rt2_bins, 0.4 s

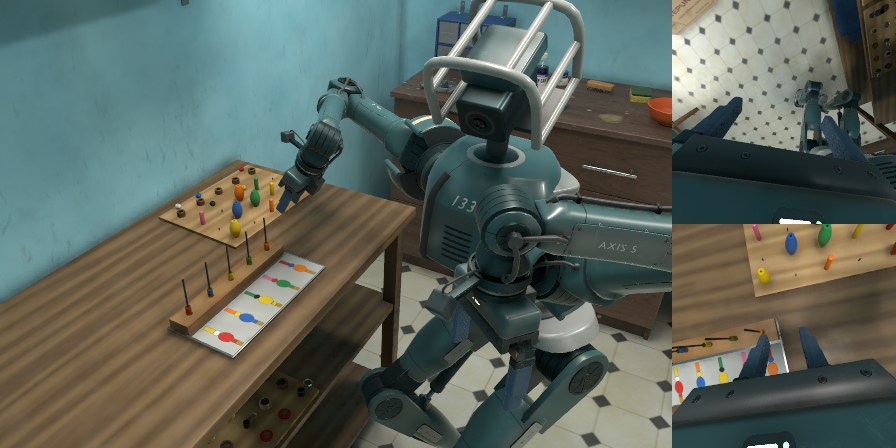R 333 -340 137, 31 -39 -87, -78 -63 0, 42. L 270 379 281, 0 0 -100, 0 -100 0, 110. Base. Camera 611 828 822, -27 -80 -53, -94 33 -2

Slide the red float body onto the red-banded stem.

0 108 87 122 127 126 83 158 128 128 128 128 128 128 0 128 128 128
